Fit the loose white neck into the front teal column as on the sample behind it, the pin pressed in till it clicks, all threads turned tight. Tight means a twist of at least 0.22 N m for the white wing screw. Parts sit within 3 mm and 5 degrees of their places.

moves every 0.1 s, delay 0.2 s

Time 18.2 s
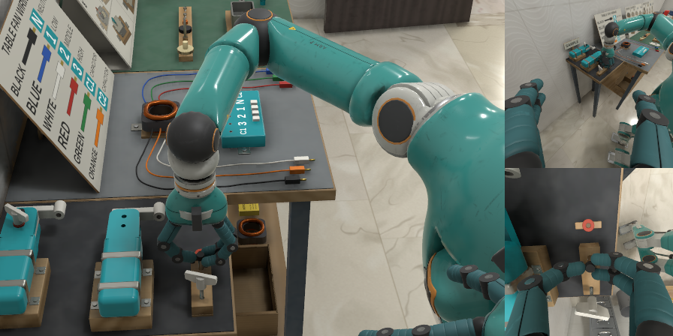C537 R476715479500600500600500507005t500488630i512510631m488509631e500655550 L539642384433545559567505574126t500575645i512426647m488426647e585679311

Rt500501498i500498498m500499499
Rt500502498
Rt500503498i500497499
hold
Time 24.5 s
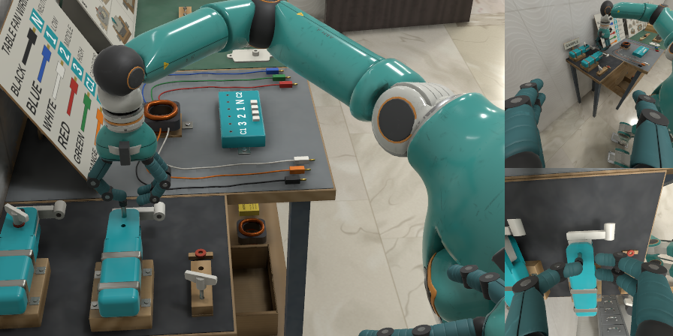C537 R450699497499600500600501507015t500484628i512516631m488515631e502647551 L539642384433545559567505574126t500575645i512426647m488426647e585679312

R500514501
R501514501t500499504
R501515501t500498505
R501513501
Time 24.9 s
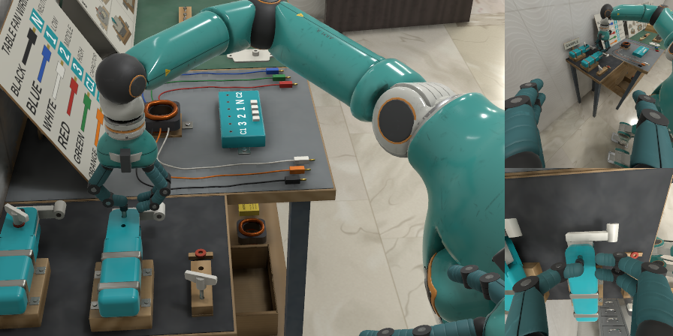C537 R449702497498600499600502507013t500485626i512516631m488515631e502648551 L539642384433545559567505574126t500575645i512426647m488426647e585679312

R501510501t500497505
hold
Rt500497505
Rt500496504
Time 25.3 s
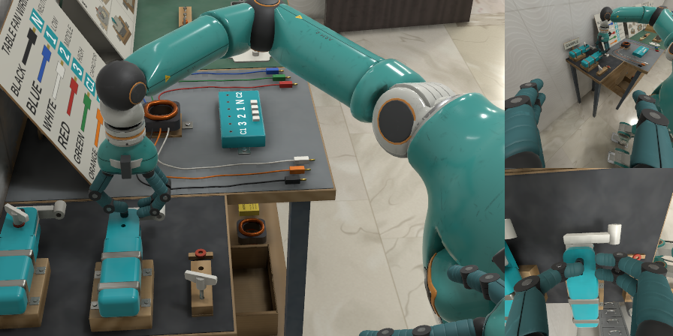C537 R449705497499600499600502507014t500485629i512516631m488515631e502649551 L539642384433545559567505574126t500575645i512426647m488426647e585679312

hold
Rt500496504
R501505501t500494504i500501500m500502500
R501502501
R504498500t500494504
R512495498t500494503
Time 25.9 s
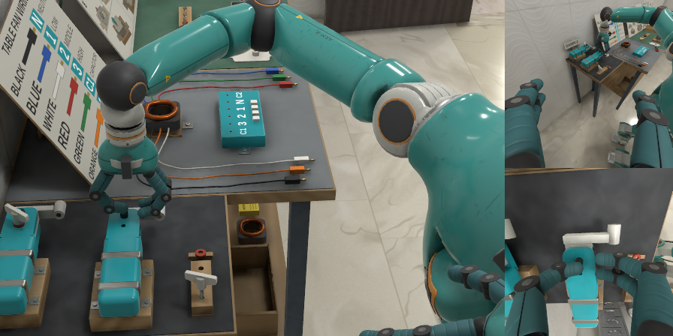C537 R450705497499600500600501507016t500483630i512516631m488516631e502649551 L539642384433545559567505574126t500575645i512426647m488426647e585679311

R523494495
R536497493t500500499
R544503491t500503497
R543510491500501499500t500504497
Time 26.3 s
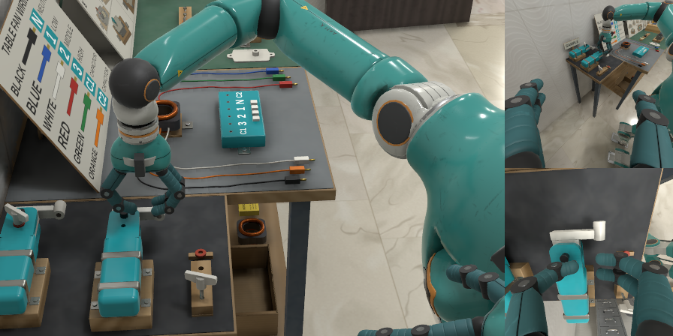C537 R459703495499600500600501507022t500478633i512517631m488517631e507638553 L538642384433545559567505574126t500575645i512426647m488426647e585679311

R535515492
R523520495499500499500
R513522497
R507518499
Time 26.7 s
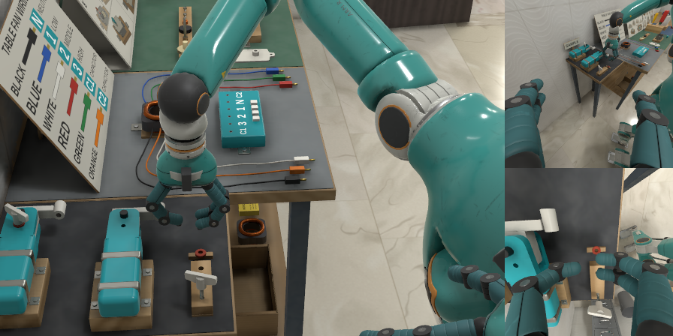C537 R474709492499600500600501507018t500481630i512517631m488517631e512623550 L539642384433545559567505574126t500575645i512426647m488426647e585679311

R504511499
R502506499
hold
hold
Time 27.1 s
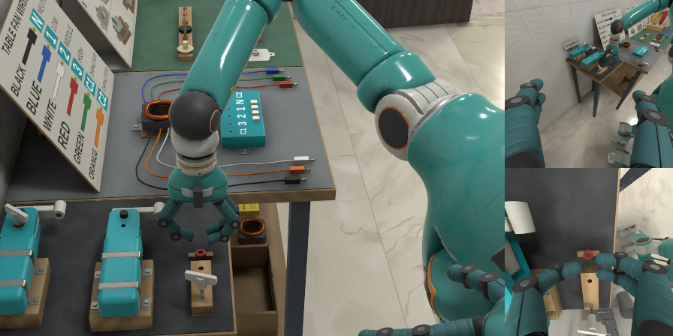C537 R476715491500600500600500507018t500481630i512517631m488517631e511627551 L539642384433545559567505574126t500575645i512426647m488426647e585679311

hold
R499505500
R498511500
R498515501
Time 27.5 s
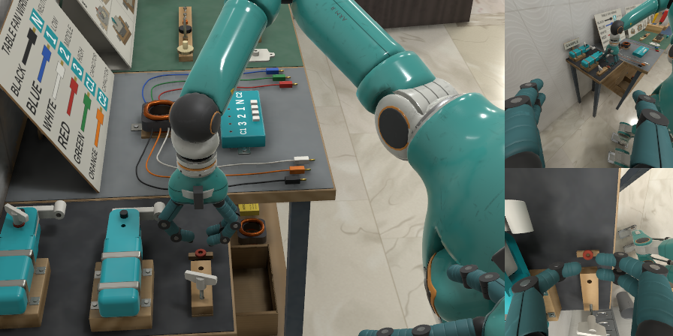C537 R476715491500600500600500507018t500481630i512517631m488517631e510629551 L539642384433545559567505574126t500575645i512426647m488426647e585679311

R498514501
R499511500
R500508500
hold
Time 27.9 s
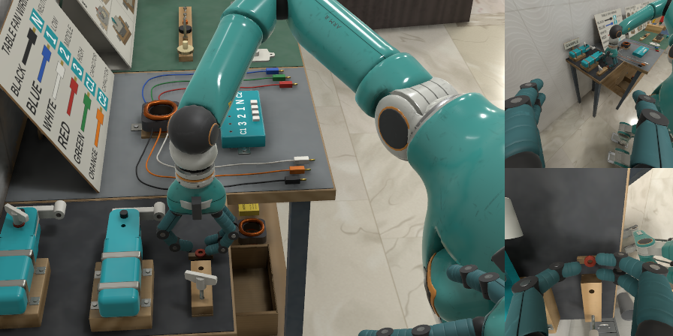C537 R475721491500600500600500507018t500481630i512517631m488517631e508637553 L539642384433545559567505574126t500575645i512426647m488426647e585679311

hold
hold
Rt500505500i500495500m500495500
hold
Ri500495500m500495500
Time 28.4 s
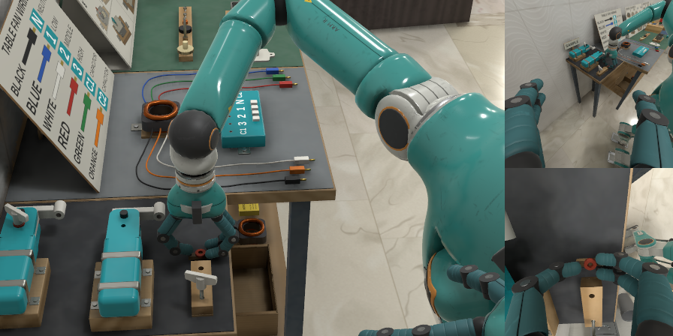C537 R475722491500600500600500507016t500482630i512516631m488516631e508638554 L539642384433545559567505574126t500575645i512426647m488426647e585679311

Rt500504500i500495500m500495500
Ri500495500m500495500
Rt500498500i500494500m500494500
Ri500494499m500493499
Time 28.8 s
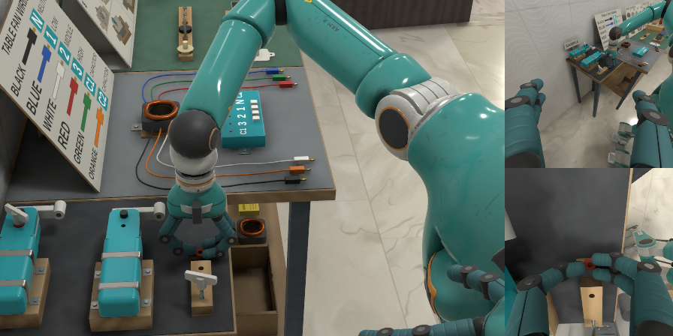C537 R475722491500600500600500507008t500486630i512511632m488512632e508638554 L539642384433545559567505574126t500575645i512426647m488426647e585679311

Rt500501499i500496499m500496499
Rt500505498i500498498m500498498
Rt500507497i500498497m500498497
hold
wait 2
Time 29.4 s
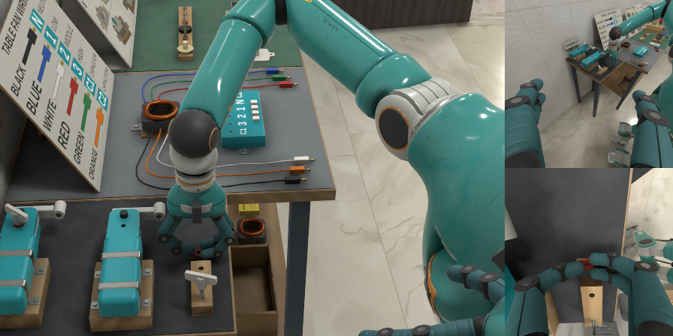C537 R475722491500600500600500507008t500485630i512510632m488510632e508638554 L539642384433545559567505574126t500575645i512426647m488426647e585679311

hold
R500498500
R500494500
R500488500
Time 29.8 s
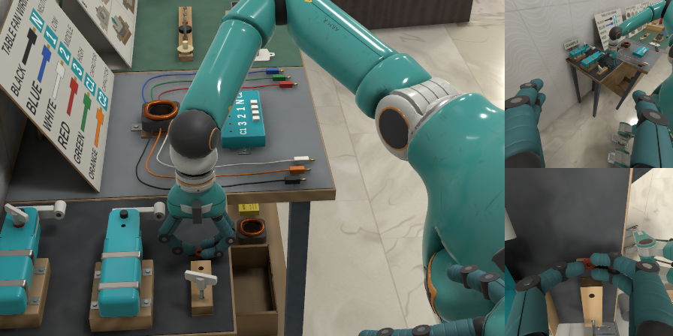C537 R475722491500600500600500507008t500485630i512510631m488510631e508638554 L539642384433545559567505574126t500575645i512426647m488426647e585679311

R499483500
R492479500
R483477499e500499499
R473477500
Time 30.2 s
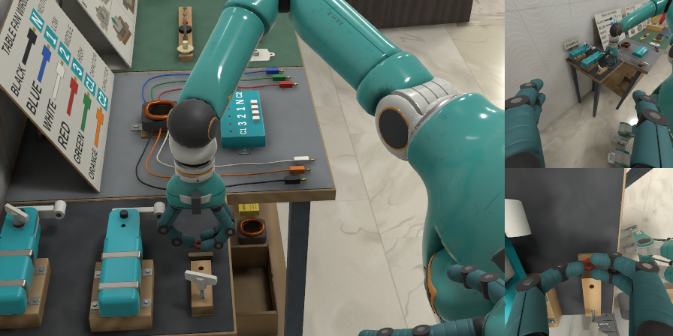C537 R474715491500600500600500507008t500485630i512510631m488510631e510631552 L539642384433545559567505574126t500575645i512426647m488426647e585679311

R464478500
R459481500
R458486500
R463492499501500501500
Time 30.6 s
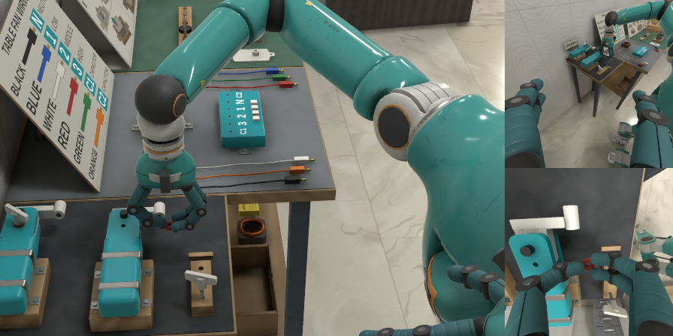C537 R460705491500600499600500507007t500485630i512510631m488510631e504647552 L539642384433545559567505574126t500575645i512426647m488426647e585679311

R470497499
R480501500
R489503500
hold
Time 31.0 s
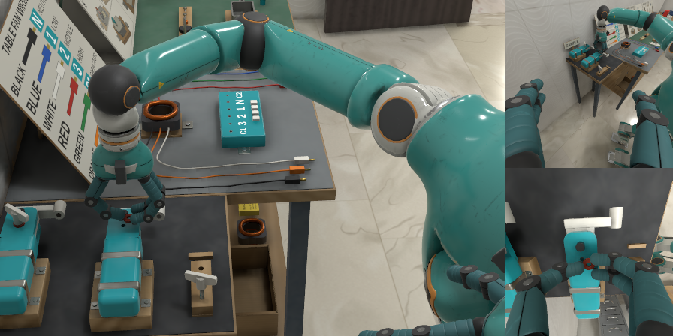C537 R447703491500600500600500507007t500485630i512510631m488510631e496656546 L539642384433545559567505574126t500575645i512426647m488426647e585679311

hold
hold
R500501500
R500503500
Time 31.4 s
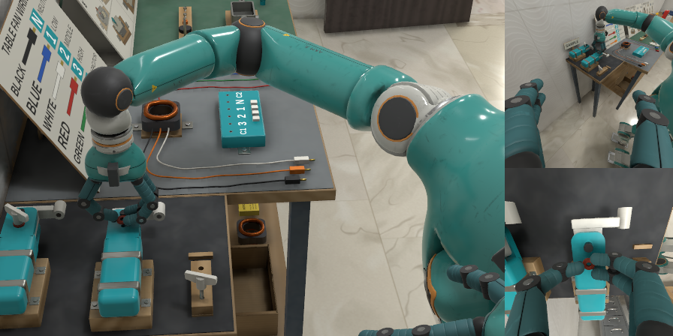C537 R446704491500600500600500507007t500485630i512510631m488510631e496657546 L539642384433545559567505574126t500575645i512426647m488426647e585679311

R501504500
R501504500
R500504500
Ri500496498
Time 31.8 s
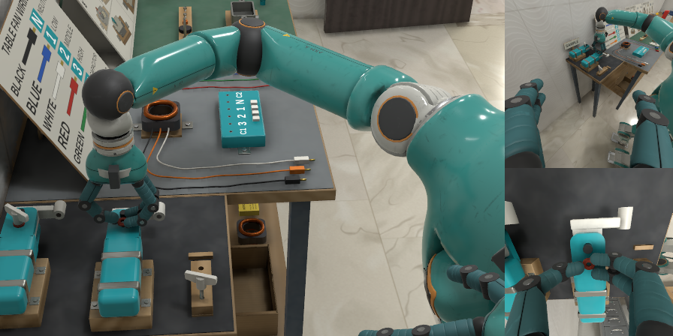C537 R446705491500600500600500507007t500485630i512510631m488510631e496657546 L539642384433545559567505574126t500575645i512426647m488426647e585679311

Rt500503498i500498498m500498498
R500501500t500501499i500502499m500502499
Rt500499499i500505499m500505499
R500500500t500498500i500505500m500505500
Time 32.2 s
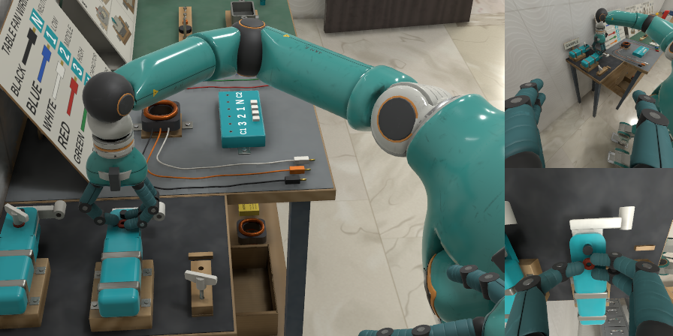C537 R446706491500600500600500507008t500485630i512510631m488511631e496658546 L539642384433545559567505574126t500575645i512426647m488426647e585679311

Rt500498500
hold
hold
hold
R501497498500498500500t500496500i500504500m500504500
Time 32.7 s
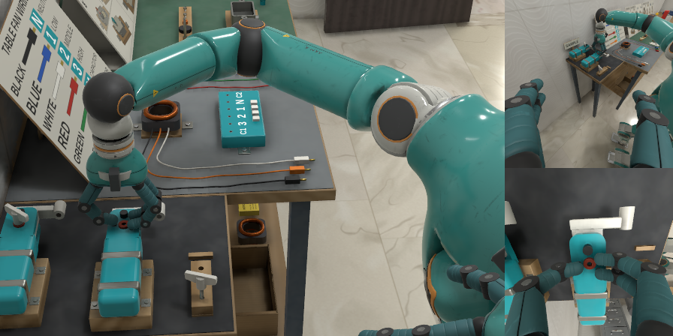C537 R446706491500600500600500507014t500484629i512515631m488515631e496658546 L539642384433545559567505574126t500575645i512426647m488426647e585679311

R504493496500495500500
R513492488498485499500
R523493480497474497500
R532497472496464496500
R538500467495458495500
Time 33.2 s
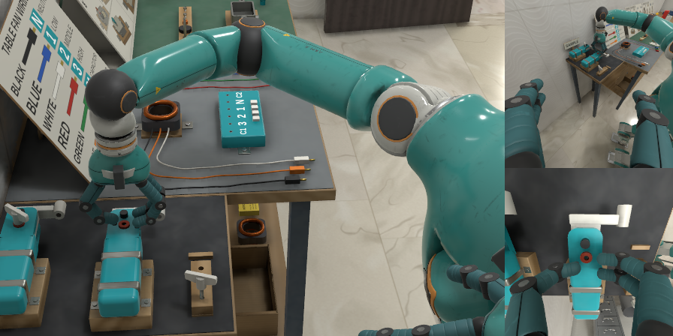C537 R450703487501600498597499523021t500480629i512519631m488519631e496657545 L539642384433545559567505574126t500575645i512426647m488426647e585679311

R540502465495455495500e490510488
R539502465495456496500e488506485
R535501468495461496500e488508484
R530501473496469496500e489507485
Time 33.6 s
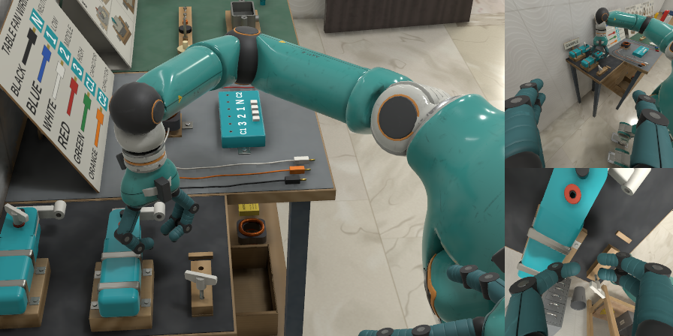C537 R466704473510599495565497576022t500480629i512519631m488519631e492661541 L539642384433545559567505574126t500575645i512426647m488426647e585679311

R520501482497481497500e492501489
R512500490498490499500e496498495
R505500496499496499500e499498499
R501500499
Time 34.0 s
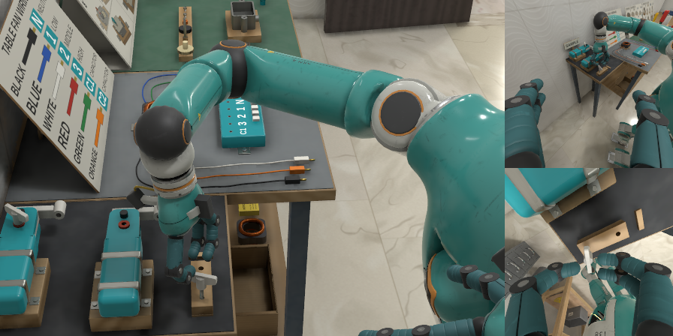C537 R478704463516599495531499595022t500480629i512519631m488519631e488662536 L538642384433545559567505574126t500575645i512426647m488426647e584679311

hold
hold
R500504501
R500509501500499500500
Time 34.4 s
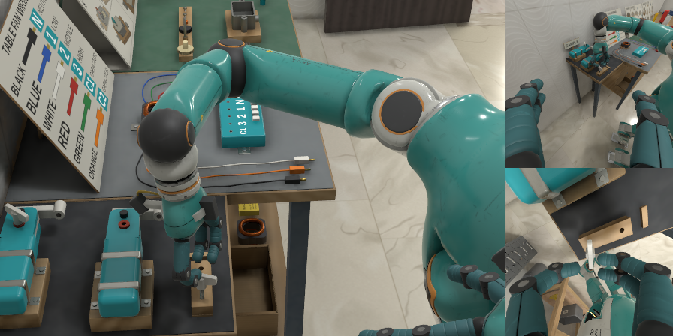C537 R478704462517599495529500596022t500480629i512519631m488519631e488662536 L539642384433545559567505574126t500575645i512426647m488426647e585679311

R499513500
R499514500
R500511501
R500507500
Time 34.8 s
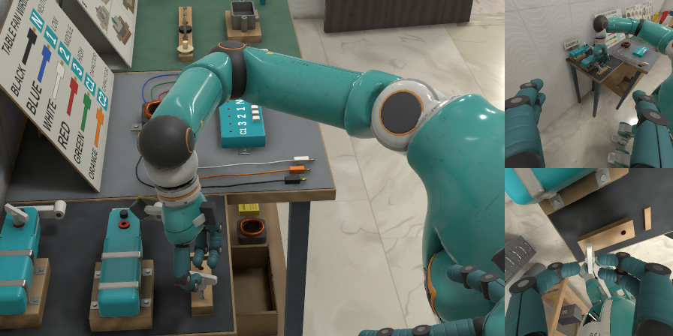C537 R478708462517598495528500596022t500480629i512519631m488519631e489664536 L539642384433545559567505574126t500575645i512426647m488426647e585679311

R500503500
R500501500
hold
Rt500506500i500496500m500496500
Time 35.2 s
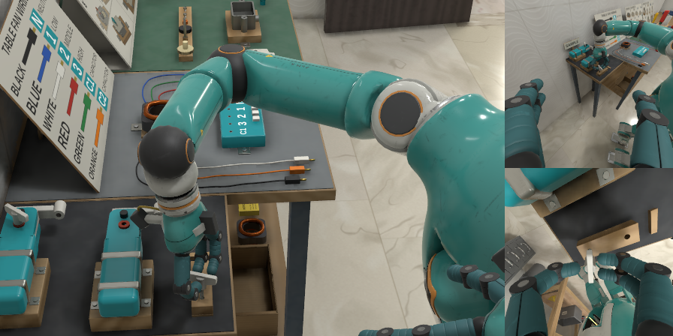C537 R478711463517599496528500596022t500480629i512519631m488519631e489664536 L539642384433545559567505574126t500575645i512426647m488426647e585679311

Ri500495500m500495500
Rt500506500i500495500m500495500
Ri500495500m500495500
Rt500502500i500495500m500495500
Rt500502500i500495500m500495500
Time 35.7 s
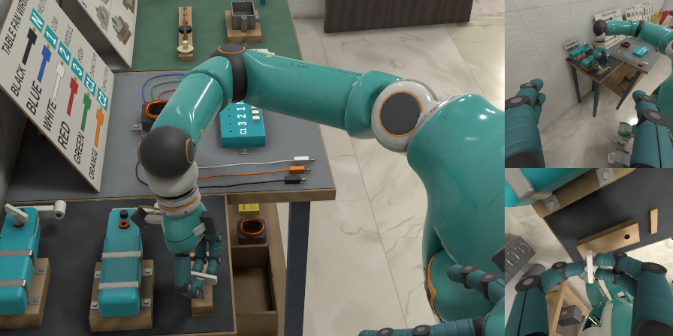C537 R478711463517599496528500596011t500486629i512514631m488514631e489664536 L539642384433545559567505574126t500575645i512426647m488426647e585679311

Rt500499500i500500499m500499500
Rt500502497i500498498m500498498
Rt500506495i500495496m500495496
Rt500509494i500493496m500493495
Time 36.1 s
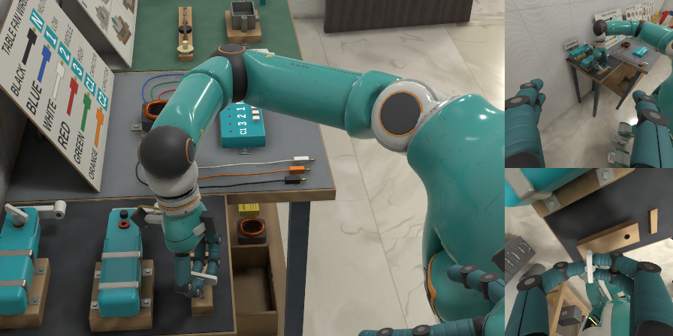C537 R478711463517599496528500596009t500486630i512512631m488512631e489664536 L539642384433545559567505574126t500575645i512426647m488426647e585679311

Rt500508496m500494497
Rt500508496i500493497
Rt500505498i500495498m500496499
hold
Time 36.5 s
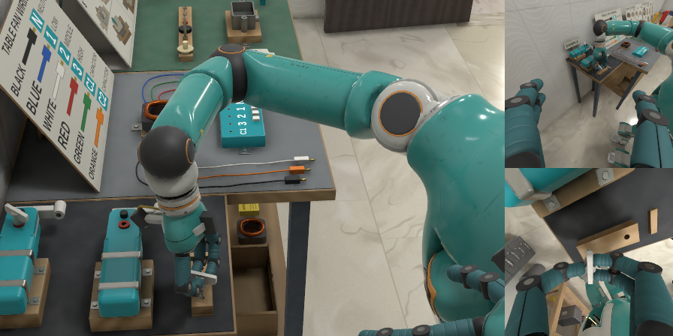C537 R478711463517599496528500596006t500488628i512511630m488511630e489664536 L539642384433545559567505574126t500575645i512426647m488426647e585679311

hold
R500497500
R500493500
R500487500
R499482501
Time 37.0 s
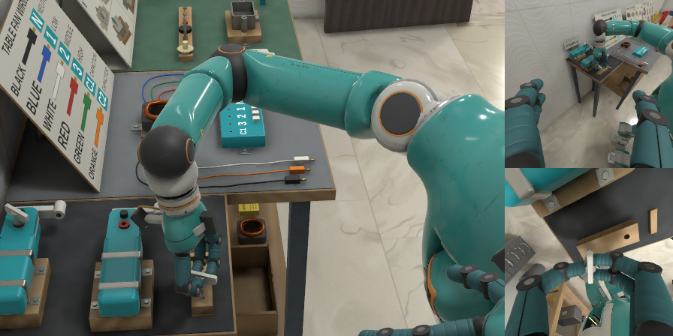C537 R478710463517599496528500596007t500487629i512512630m488511630e489664536 L539642384433545559567505574126t500575645i512426647m488426647e585679311

R493479506
R486479512
R477479520
R470480526
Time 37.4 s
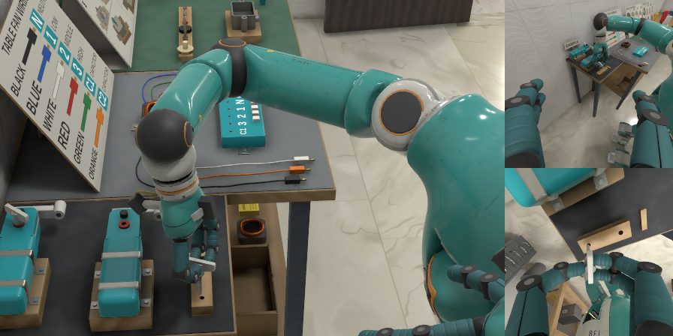C537 R476702464517599495528500596007t500487629i512511630m488511630e489659537 L539642384433545559567505574126t500575645i512426647m488426647e585679311

R465482530e508478510
R464484531500501501500e507480508
R464487531e504488504
R466492529t500506497i500494497m500494497
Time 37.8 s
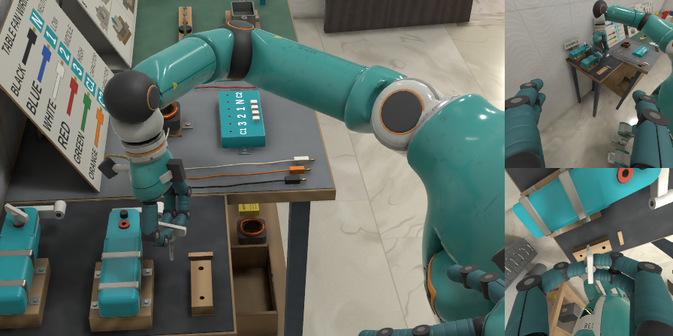C537 R463694476517598495528500596006t500487629i512511630m488511630e492652541 L539641384433545559567505574126t500575645i512426647m488426647e585679311

R471496525i500493497
R477502520t500508496m500493496
R485503513
R492503507i500492496m500493496
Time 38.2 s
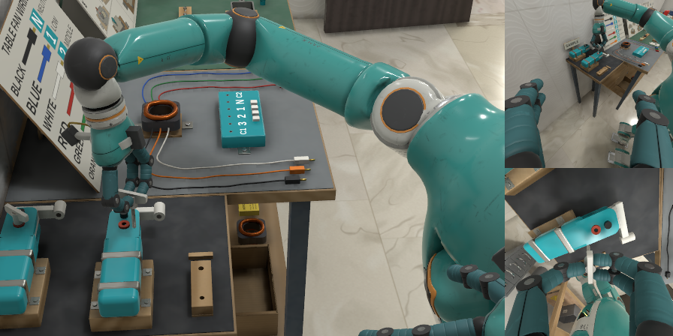C537 R450691488517598495529500596006t500487629i512511630m488511630e492651541 L538642384433545559567505574126t500575645i512426647m488426647e585679311

R497501502
hold
hold
hold
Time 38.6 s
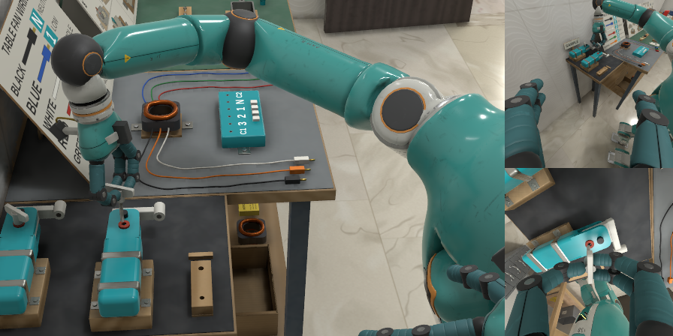C537 R446692490516599495529500596006t500488629i512511630m488510630e492651541 L539642384433545559567505574126t500575645i512426647m488426647e585679311

R500501500501501500500
R500502500502501500500
R501503500502500500500e500497500
R501504501e501495501
R500505501e501496501
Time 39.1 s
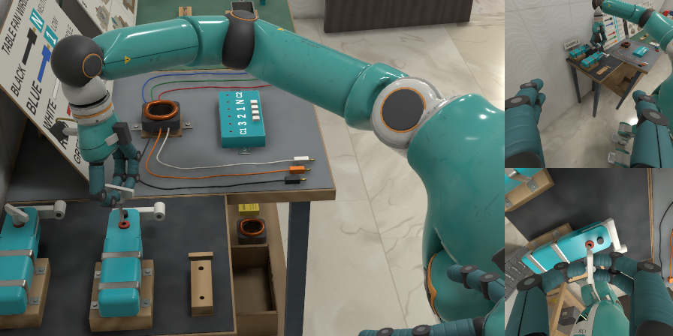C537 R446692490516599497529498596006t500488629i512511630m488510630e492651540 L539642384433545559567505574126t500575645i512426647m488426647e585679311

R500504500e500499500
R500505500
R500506500
R500505500
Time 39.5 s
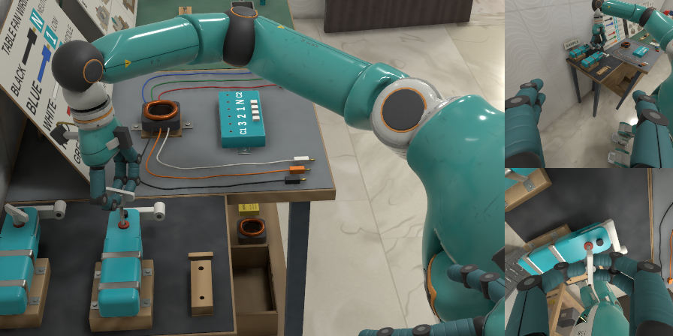C537 R447694491516599497529498596006t500488629i512511630m488510630e492650541 L539642384433545559567505574126t500575645i512426647m488426647e584679311

R500505500
R500505500
R500506500
R500506500
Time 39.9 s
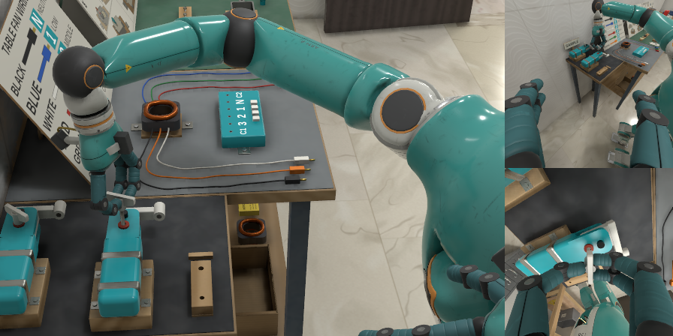C537 R446696491516599497529498596006t500488629i512511630m488510630e492651541 L539642384433545559567505574126t500575645i512426647m488426647e584679311

R500506500
R500505500
R500505500
R500505500
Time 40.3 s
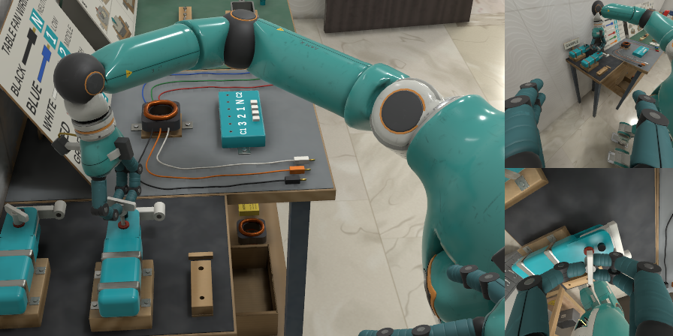C537 R446699491516599497529498596006t500488629i512511630m488510630e492652541 L539642384433545559567505574126t500575645i512426647m488426647e584679311

R500506500
R500505500
R500505500
R500504500
